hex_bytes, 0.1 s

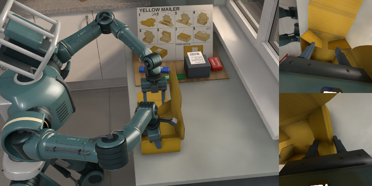R 29 996 882, 18 97 17, 7 15 -99, 51. L 22 974 1091, 1 99 -14, 100 0 8, 68. Base. Camera 1056, -3 64 77, 100 5 0

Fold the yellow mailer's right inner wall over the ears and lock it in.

8078168597508007DF9A280080080080080080063A800800800
